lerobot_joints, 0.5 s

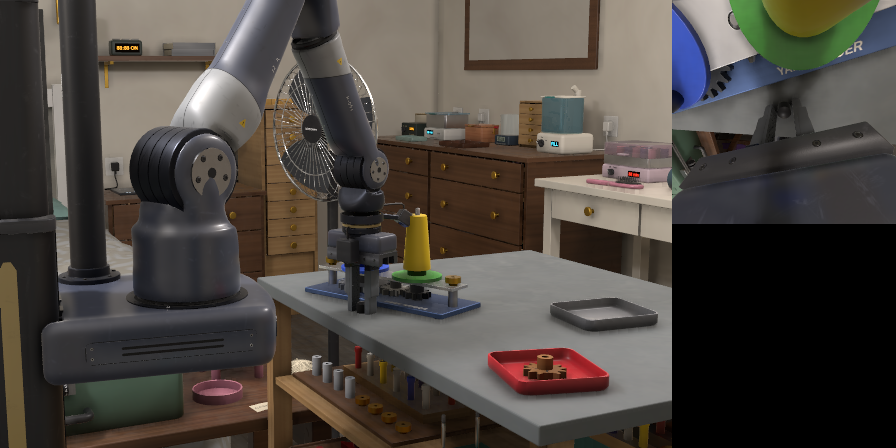R joints -28 43 110 0 27 -1, 370 168 13, 0 0 -100, 50 -87 0, 25. Torso joints 465. Base. Camera -139 -1289 389, 30 94 -16, 95 -30 -1
{"j1.pos": -28.4, "j2.pos": 42.5, "j3.pos": 110.2, "j4.pos": -0.2, "j5.pos": 27.0, "j6.pos": -1.2, "grip.pos": 23, "t1.pos": 465.1, "forward.pos": 0.0, "left.pos": 0.0, "turn_left.pos": 0.0}

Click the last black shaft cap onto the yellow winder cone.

{"j1.pos": -28.4, "j2.pos": 40.8, "j3.pos": 110.3, "j4.pos": -0.2, "j5.pos": 28.7, "j6.pos": -1.3, "grip.pos": 0, "t1.pos": 465.1, "forward.pos": 0.0, "left.pos": 0.0, "turn_left.pos": 0.0}
